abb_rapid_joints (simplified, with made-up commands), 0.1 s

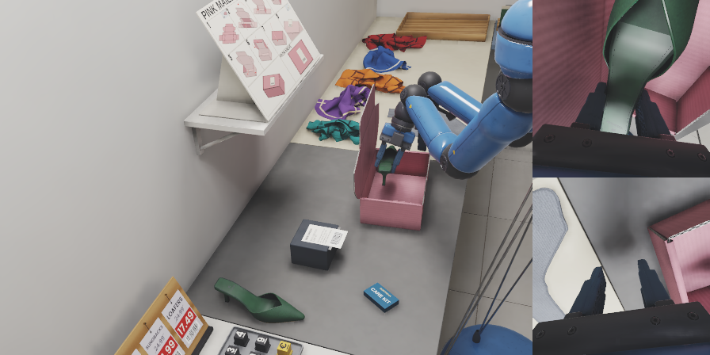R joints 19 8 98 0 -106 -21, 458 -342 94, 0 0 -100, -5 100 0, 45. L joints -46 29 72 -26 -110 149, 485 -76 150, 18 41 -89, -91 -27 -31, 41. Torso joints 778. Base. Camera -77 1234 1076, 51 -65 -56, -82 -57 -9
T_ROB_R: MoveAbsJ [18.6,7.5,98.2,0.1,-105.9,-21.2], v10, fine, tool0;
T_ROB_R: g_MoveTo 45.0;
T_ROB_L: MoveAbsJ [-46.4,29.3,72.1,-26.2,-110.1,148.6], v10, fine, tool0;
T_ROB_L: g_MoveTo 41.1;
Set_torso [778.0];
Set_base [0.0,0.0,0.0];

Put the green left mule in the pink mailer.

T_ROB_R: MoveAbsJ [18.6,7.4,98.3,0.1,-105.9,-21.2], v10, fine, tool0;
T_ROB_L: MoveAbsJ [-46.7,27.7,73.4,-26.5,-108.0,148.2], v80, fine, tool0;
T_ROB_L: g_MoveTo 36.9;
Set_base [-0.1,-0.1,0.0];
